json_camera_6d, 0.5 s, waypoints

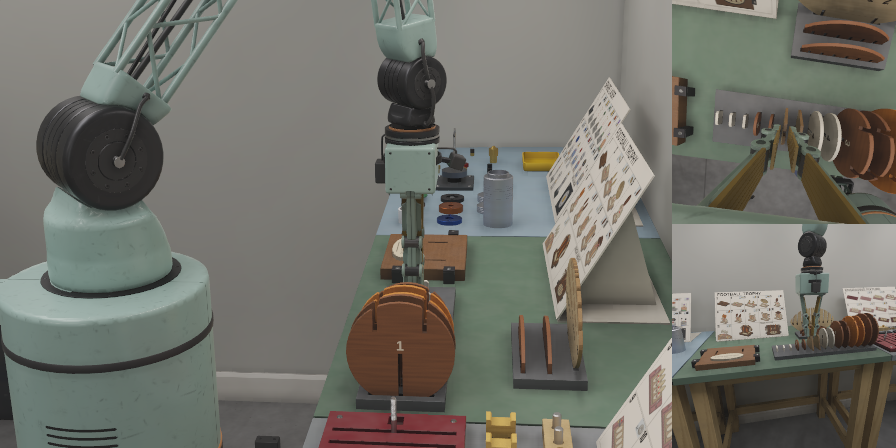R 132 91 1787, 3 96 29, -14 29 -95, 16. Base. Camera 700, -3 -95 -29
{"arm": {"position": [0.132, 0.091, 1.787], "rotation": [0.990, 0.013, -0.142, -0.139, 0.294, -0.946], "gripper": 0.016}, "base": [0.000, 0.000, 0.000]}

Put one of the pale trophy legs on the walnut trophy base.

{"arm": {"position": [0.133, 0.105, 1.791], "rotation": [0.990, 0.009, -0.143, -0.140, 0.297, -0.945], "gripper": 0.016}, "base": [0.000, 0.000, 0.000]}
